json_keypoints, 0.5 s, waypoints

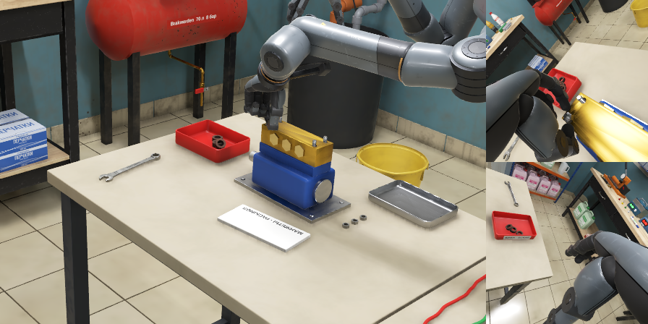R 480 -174 263, 0 0 -100, 100 0 0, 96, tips 17 -13 122, 29 106 123, 6 107 125, -18 107 121. L 592 187 140, -1 0 -100, -36 93 1, 9, tips 17 -28 107, 26 -64 109, 6 -44 75, -13 -40 67. Base. Camera 634 1745 787, 0 -90 -43, -100 -3 5
{"right": {"points": [479.8, -174.1, 383.1, 421.7, -174.1, 263.2, 537.7, -174.1, 263.1], "thumb": [16.9, -12.7, 121.9], "index": [29.1, 106.0, 123.5], "middle": [5.6, 107.0, 124.6], "ring": [-18.0, 106.8, 121.1]}, "left": {"points": [593.8, 187.3, 259.6, 587.0, 201.2, 139.7, 597.6, 173.8, 139.6], "thumb": [17.2, -28.3, 107.4], "index": [25.5, -64.3, 109.2], "middle": [5.6, -43.9, 74.6], "ring": [-13.1, -40.0, 66.7]}, "base": [0.0, 0.0, 0.000]}

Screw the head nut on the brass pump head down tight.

{"right": {"points": [480.0, -174.5, 382.9, 421.9, -174.5, 262.9, 537.9, -174.5, 262.9]}, "left": {"points": [592.2, 188.7, 260.0, 582.5, 194.9, 140.0, 600.1, 180.7, 140.0], "thumb": [17.2, -32.3, 107.4], "index": [24.5, -59.2, 109.2], "middle": [5.6, -44.0, 73.8], "ring": [-13.1, -40.0, 66.9]}, "base": [0.0, 0.1, 0.000]}
